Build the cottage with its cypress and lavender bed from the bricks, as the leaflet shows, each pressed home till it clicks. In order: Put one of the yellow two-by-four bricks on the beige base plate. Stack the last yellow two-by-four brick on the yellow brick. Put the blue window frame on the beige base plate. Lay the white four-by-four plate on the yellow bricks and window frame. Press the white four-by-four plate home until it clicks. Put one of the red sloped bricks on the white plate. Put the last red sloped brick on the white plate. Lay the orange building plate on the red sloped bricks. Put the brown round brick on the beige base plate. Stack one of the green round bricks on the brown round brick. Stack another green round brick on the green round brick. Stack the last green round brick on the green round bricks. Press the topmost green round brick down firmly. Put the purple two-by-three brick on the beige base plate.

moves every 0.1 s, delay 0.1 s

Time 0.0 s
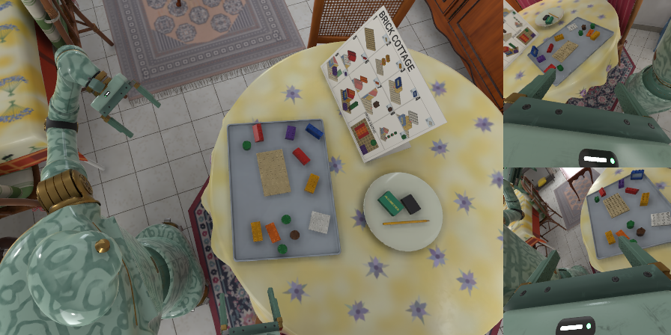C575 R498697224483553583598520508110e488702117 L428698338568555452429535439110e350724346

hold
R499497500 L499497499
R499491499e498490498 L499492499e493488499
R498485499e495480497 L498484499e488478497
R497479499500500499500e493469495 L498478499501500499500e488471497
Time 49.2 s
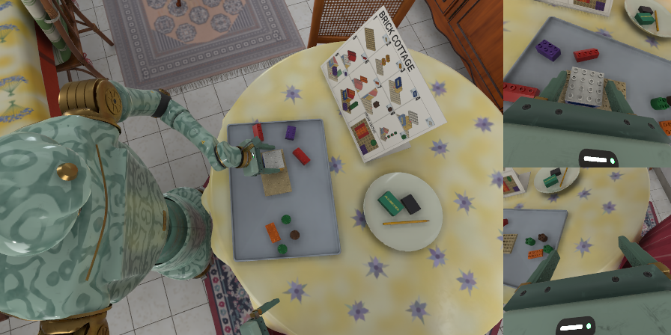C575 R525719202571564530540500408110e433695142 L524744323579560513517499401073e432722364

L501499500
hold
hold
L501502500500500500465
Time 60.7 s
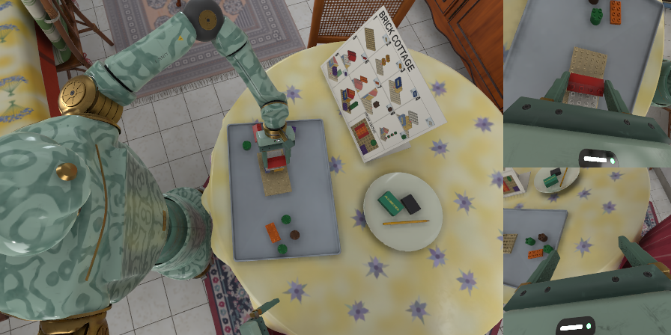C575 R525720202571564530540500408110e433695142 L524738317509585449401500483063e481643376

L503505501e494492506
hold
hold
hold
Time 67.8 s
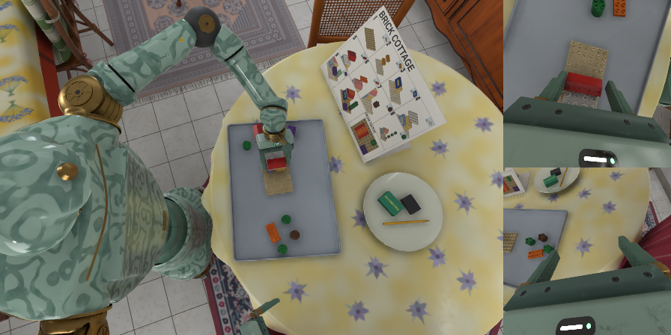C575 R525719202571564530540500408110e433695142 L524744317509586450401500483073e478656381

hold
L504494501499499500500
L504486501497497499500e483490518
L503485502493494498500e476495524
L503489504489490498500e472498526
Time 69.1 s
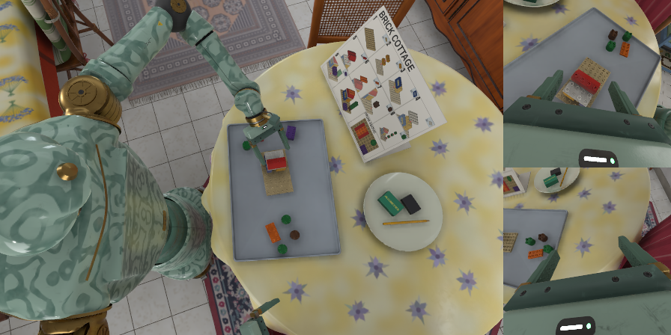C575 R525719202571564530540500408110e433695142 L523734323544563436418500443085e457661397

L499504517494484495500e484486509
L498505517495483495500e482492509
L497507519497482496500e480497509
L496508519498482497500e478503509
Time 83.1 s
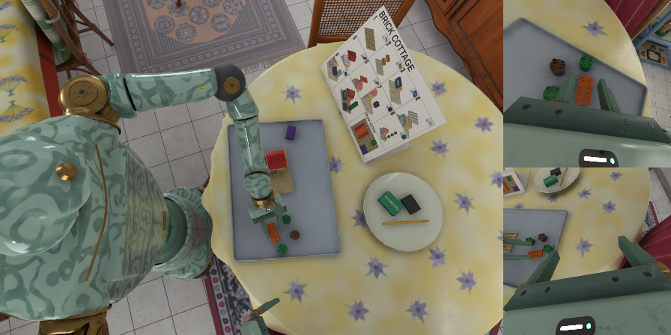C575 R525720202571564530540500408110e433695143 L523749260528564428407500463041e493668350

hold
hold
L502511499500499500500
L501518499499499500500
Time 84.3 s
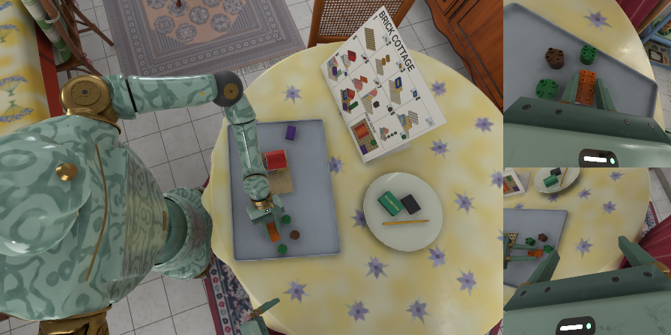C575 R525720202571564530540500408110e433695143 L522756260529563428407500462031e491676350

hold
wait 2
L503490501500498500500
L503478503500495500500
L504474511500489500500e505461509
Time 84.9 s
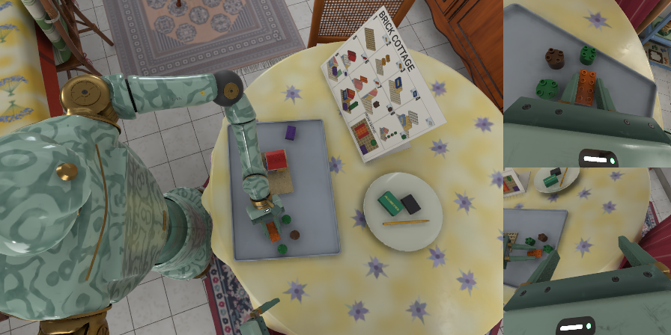C575 R525720202571564530540500408110e433695143 L522754260530563428408500461031e491673350

L505474518500484500500e501464514
L505477525500483500500e498468518
L505481528500482501500e494477522
L505485530500482501500e489490529
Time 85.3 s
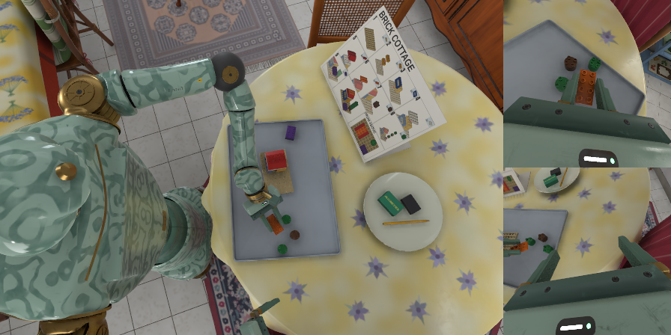C575 R525720202571564530540500408110e433695143 L523742267544563436418500443031e492660355

L505487532500482500500e486498531
L505490533500482500500e485501530
L505491534500482500500
L504493534501482500500
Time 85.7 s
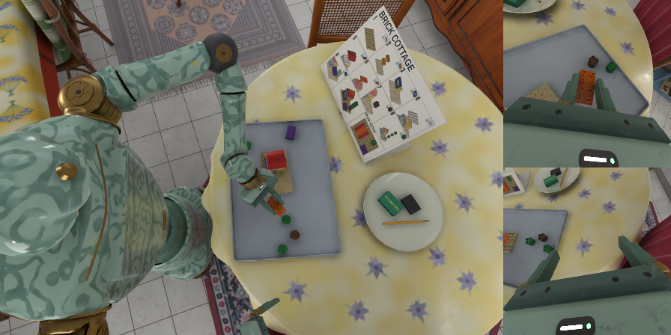C575 R525720202571564530540500408110e433695143 L525734283561563452439499421031e486659368

L504495534501482500500
L504496535500482500500
L503498535500482500500
L503499534500482500500
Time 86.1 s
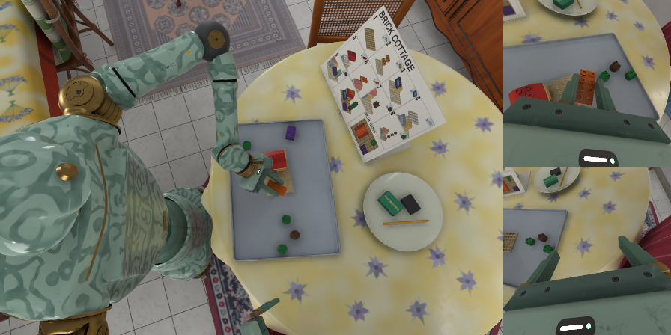C575 R525720202571564530540500408110e433695143 L526731296571563468460499409031e483659374

L503500534500481500500
L503502533501481500500
L503504532501482500500e491504510
L502506529500482500500
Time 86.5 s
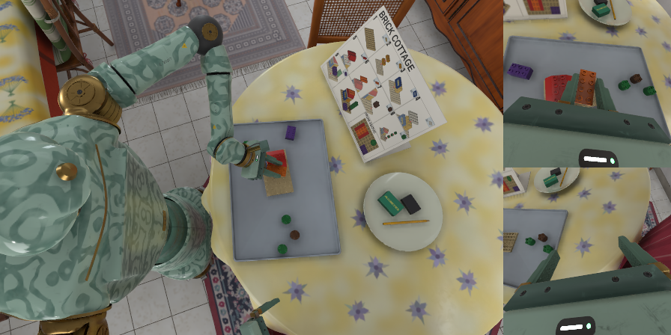C575 R525720202571564530540500408110e433695143 L526730311577563489486499401031e478661379

L502509525500482501500
L502512518501486501500
L502513510501490500500
L501512504500494500500
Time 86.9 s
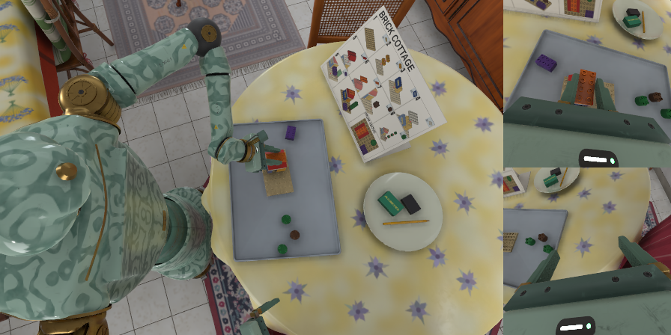C575 R525720202571564530540500408110e433695143 L526733322577563508511500401031e478664380

L501509501
hold
hold
hold
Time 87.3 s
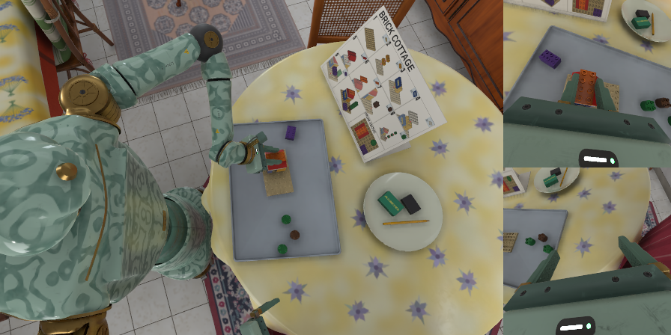C575 R525720202571564530540500408110e433695143 L526736323577563512516499401031e478667378

L504506501
L506508501501501500500
L505507501
hold
hold
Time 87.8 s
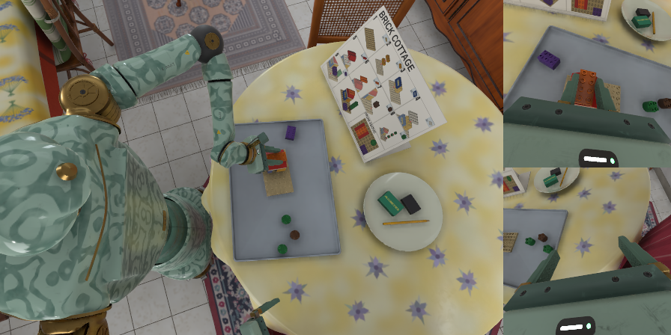C575 R525720202571564530540500408110e433695143 L527737323577563512515500401031e478668378

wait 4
L501503500499500500500
hold
L502505501499500500500
L502506501
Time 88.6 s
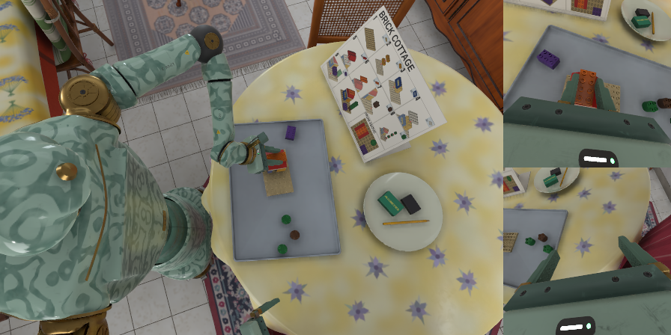C575 R525720202571564530540500408110e433695143 L527737323577563511515499401031e478668378

L502509501
L502512501
L502515501500499502500
L503517501
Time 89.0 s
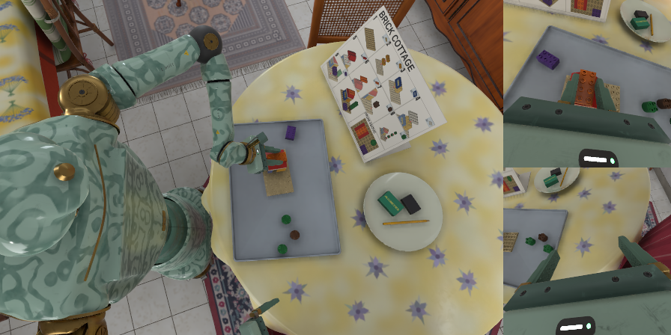C575 R525719202571564530540500408110e433695143 L527737323578561511515499401031e478669378

L503517501499500504500
hold
hold
hold
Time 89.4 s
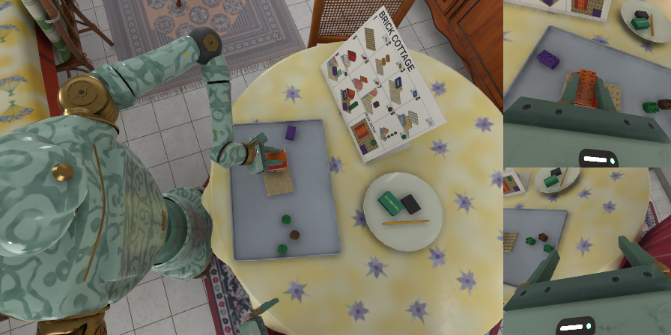C575 R525720202571564530540500408110e433695143 L527738323578561512516499401031e478669378

hold
L502508501499500502500
L501502500500500500500
L502498500
L501498500
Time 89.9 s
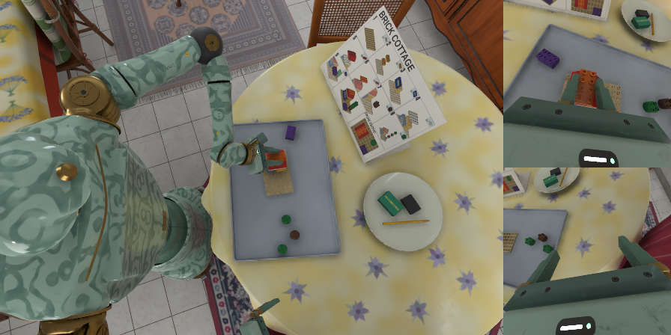C575 R526720202571564530539500408110e433695143 L527738323578562512516499401031e478669378

hold
hold
hold
hold
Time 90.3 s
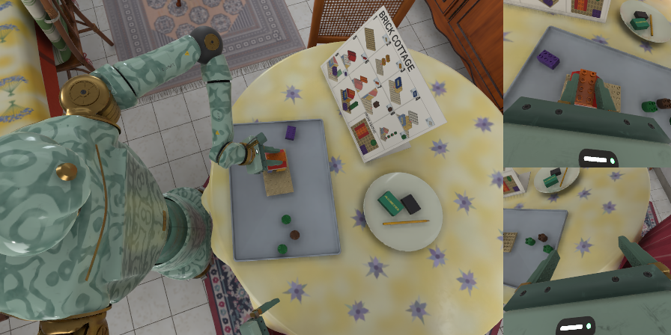C575 R525719202571564530540500408110e433695143 L527737323578561512516499401031e478669378

hold
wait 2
L503504501
L503506501500500501500
L503510501e499500502
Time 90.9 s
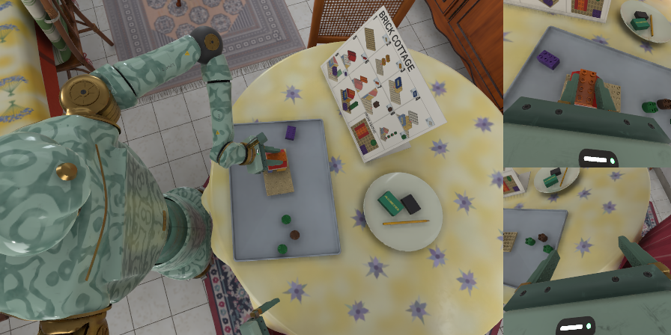C575 R525720202571564530540500408110e433695143 L527738323578561512516499401031e478669378

L503514501500500502500
L502513501
hold
hold
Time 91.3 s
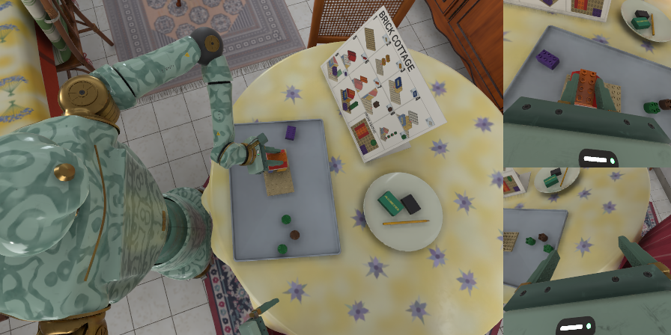C575 R525719202571564530540500408110e433695143 L528738323578561512516499401031e479669377

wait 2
L502507501500500502500
L502503501500500501500
L502502501
L502502501500500500510
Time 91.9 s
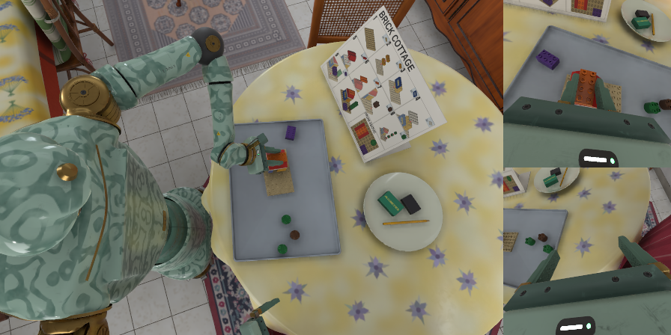C575 R525720202571564530540500408110e433695143 L528739323578561512516500401031e479669377

hold
hold
L501503500
L501502500500500501500
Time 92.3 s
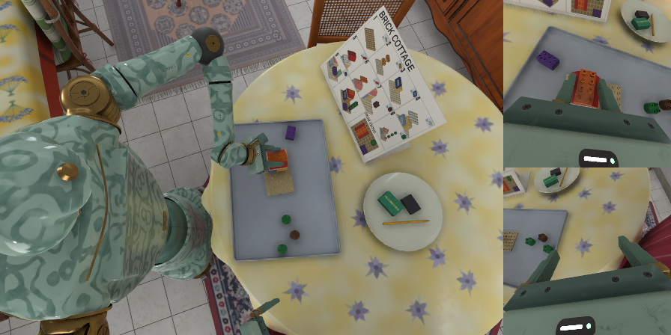C575 R525720202571564530540500408110e433695143 L528738323578561512516500401041e479669377

L500495500501500502500
L499489500501500503500
L499493500
hold
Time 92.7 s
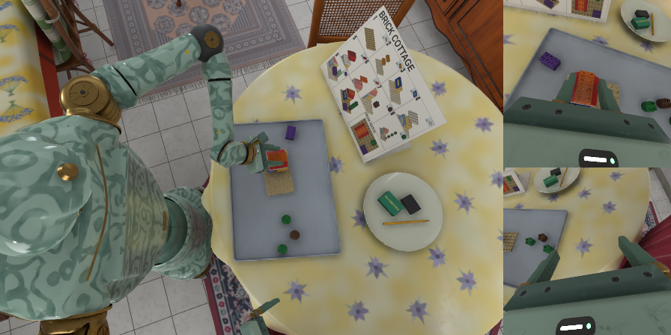C575 R525720202571564530540500408110e433695143 L527735323577563513515501401041e479667378

hold
L502503500500500500471
hold
hold
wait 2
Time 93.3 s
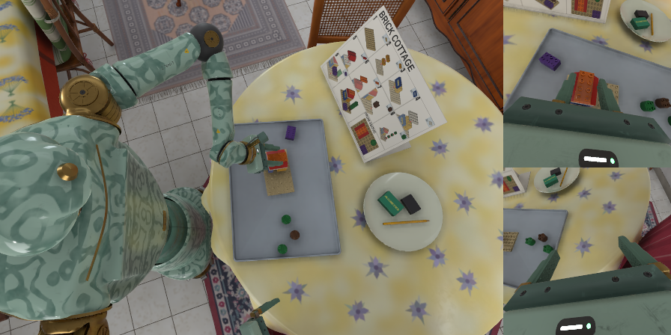C575 R525720202571564530540500408110e433695143 L527734323577563513515501401036e479666378

hold
L502504501
L502508501
L502512501
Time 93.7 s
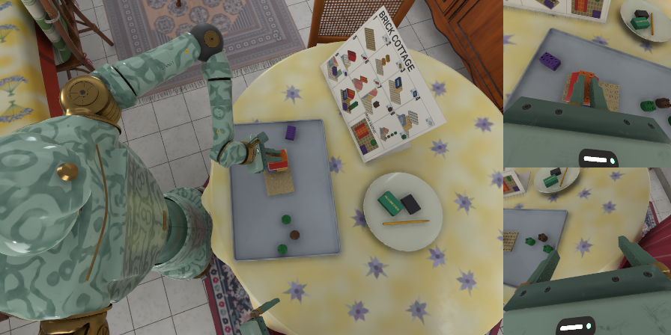C575 R525720202571564530540500408110e433695143 L527735323577563513515501401012e479667378

L502513500500500501500
L501512500500500502500
L501515501500500503500
L501517501
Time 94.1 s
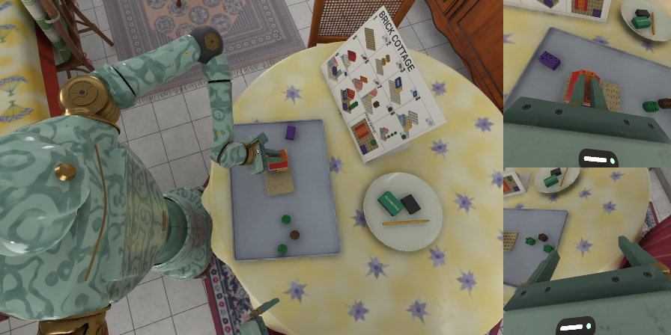C575 R525719202571564530540500408110e433695143 L527737323577562513515501401012e479668377

hold
L501514501
L501508501499500503500
L500501501499500502500
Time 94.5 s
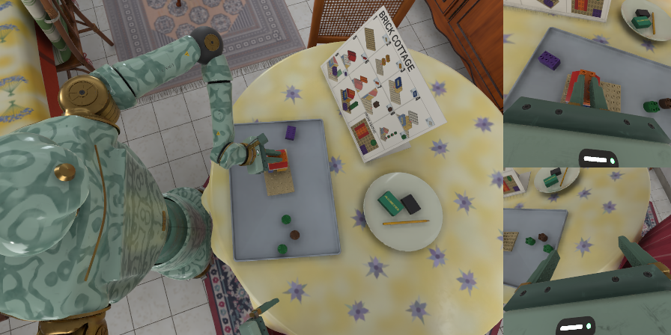C575 R525720202571564530540500408110e433695143 L527737323577562513515501401012e479668377

L500499500
hold
hold
hold
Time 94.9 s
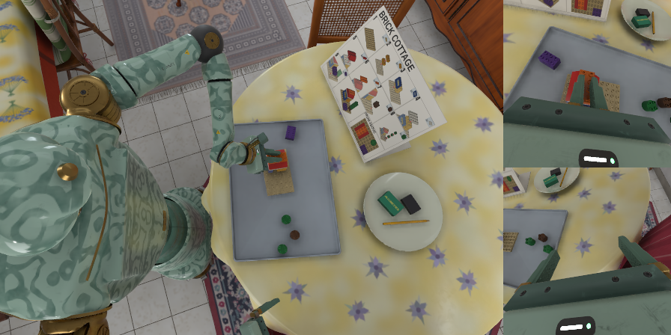C575 R525719202571564530540500408110e433695142 L527736323577563513515501401012e478668378

R505498508500496500460 L502492501500501500500
R507496518500491500460 L501480504500503500500e491482513
R510502533501488500460 L497474515500508501500
R513510546501485499484e515516514 L493475526500513501500
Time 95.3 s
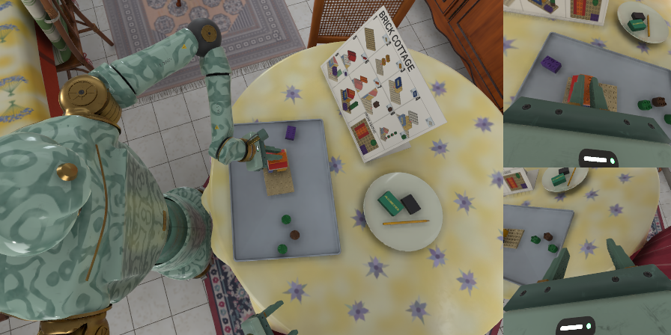C575 R527718207568564536548500412059e436694143 L526730324577563510512501401012e477664380

R514515551501485499500e517522520 L490482534499515501500e436484552
R513519550501486499500e517521523 L488489537499516501500e420496550
R513522549501486499500e516518524 L487495538499517501500e416499541
R513523548501486500500e515516525 L489499535500517501500e421499529
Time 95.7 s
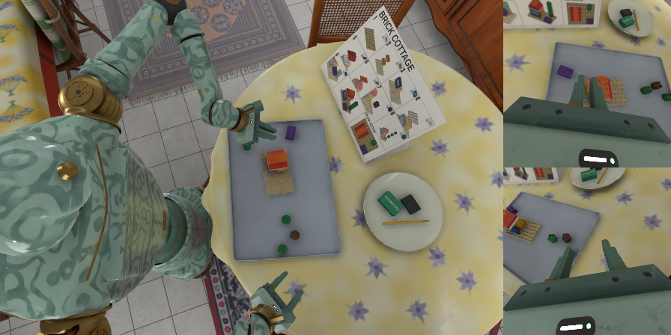C575 R533725232557562553568500427054e450707157 L520722341576564489486500401012e448657402

R513525547501487500500e514514525 L492503525500514500500
R513527545501487499500e517506519 L496505515500510500500
R511525540501488499500e528483500 L499505507
R509523533501490500500e539461487
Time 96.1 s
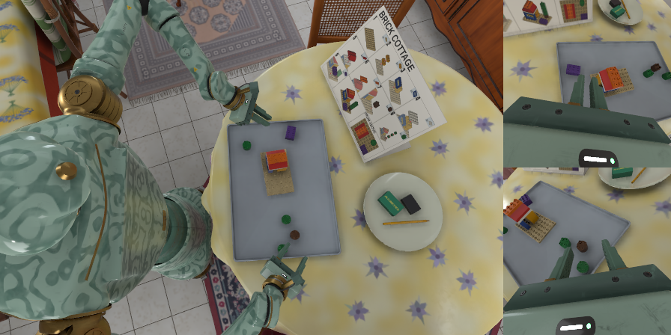C575 R537734250548561563580500440054e459711167 L518722348573565478472500404012e436657406

R508523527500491500500e544449488
R508524522500491499500e545444496
R507523516501492500500e539448504
R505518506500494501500e523464504
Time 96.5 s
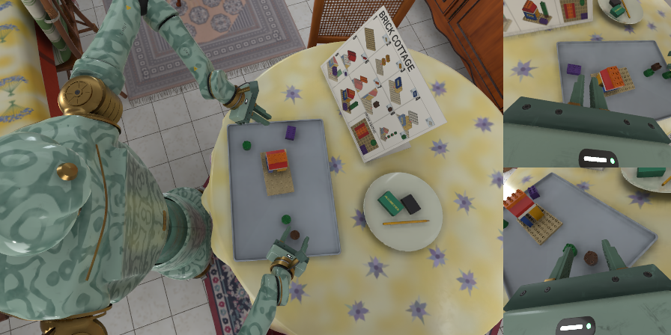C575 R540744262539560570587499451054e485686169 L517722349573565478472500404012e435657406

R505512500500496501500e508481499
Re499494494
R503506499
hold
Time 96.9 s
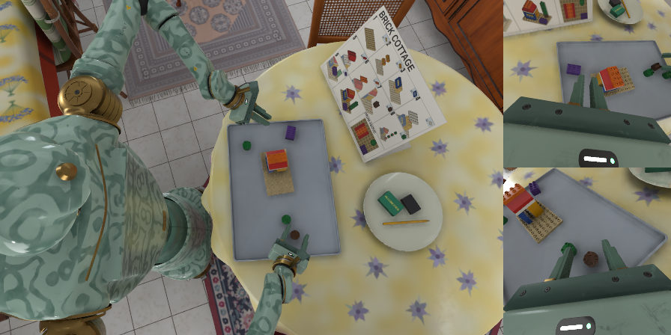C575 R540746262537560571588501453054e489679172 L517722348573565478472500404012e435656406

R504504499
hold
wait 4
R505505499
R506506499
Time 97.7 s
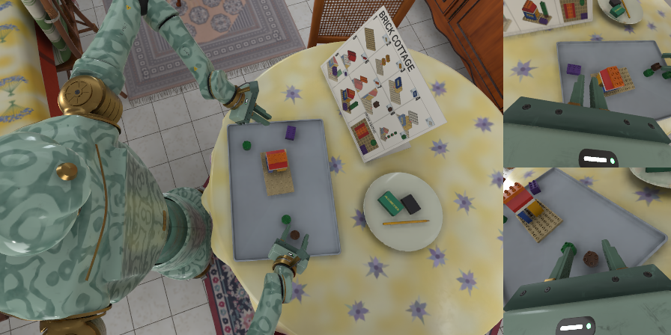C575 R540746262537560571588501453054e489679172 L517722349573565478472500404012e435657406

hold
hold
hold
R504512498499496498500
R503520497499495498500
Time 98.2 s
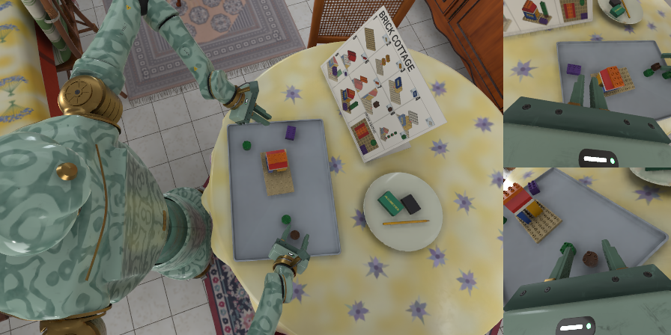C575 R540747262537560571588501453054e491678174 L517722349573565478472500404012e435657406

R502521498499496498500
R503518498500498500500
R504513498
R504509500501499502460
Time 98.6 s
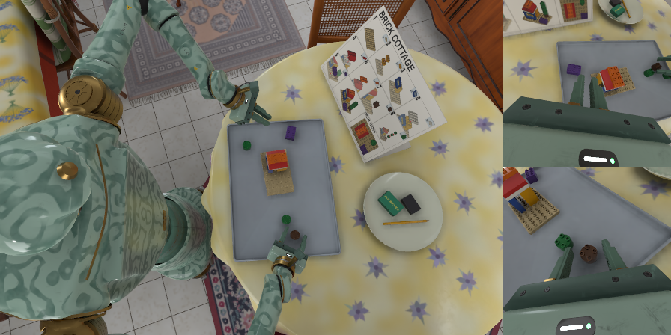C575 R540753261536560571590497456054e492677176 L517722349573565478472500404012e435657406

R504506499501500502460
R504504498500500501460
R504504497500500501490
R505504499501499501490
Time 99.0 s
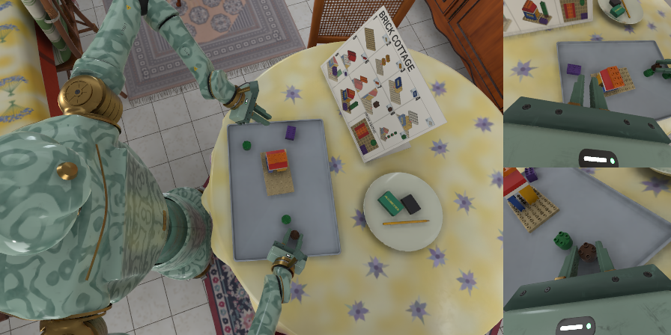C575 R539754261536560571590498456031e492677177 L517722349573565478472500404012e435657406

R505504500501499501490
hold
hold
hold
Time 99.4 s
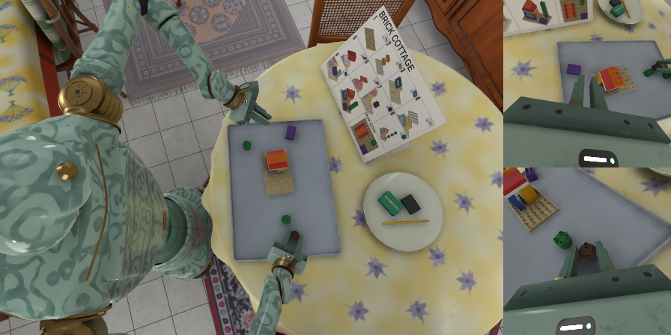C575 R539754261536560572590498457031e493676177 L517722349573565478472500404012e435657406

R505505500
R505503500500500501500
R504494502
R503484506500501502500e484509476
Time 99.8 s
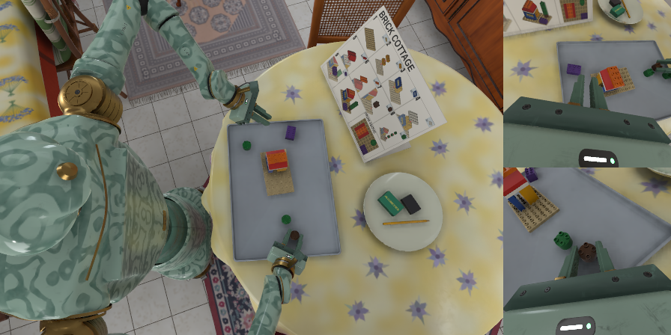C575 R539753261536560571590498457031e492677177 L517722349573565478472500404012e435657406

R501482521501502502500e484519484
R500483535501504501500e486528496
R499487543500506500500e489533508
R498492546500506500500e492533517
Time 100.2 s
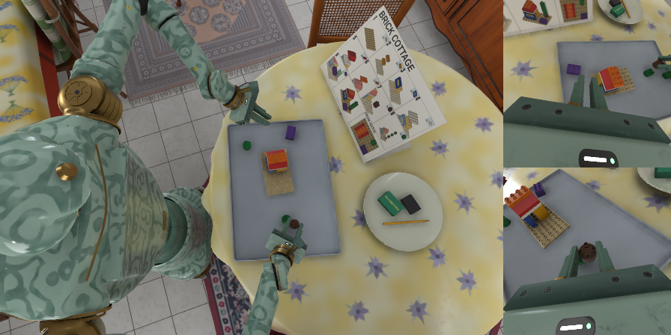C575 R538744272539560570588498453031e490681176 L517722349573565478472500404012e435656406

R497497548501505500500
R497501549501505500500
R496505549500505500500
R496509547500505500500
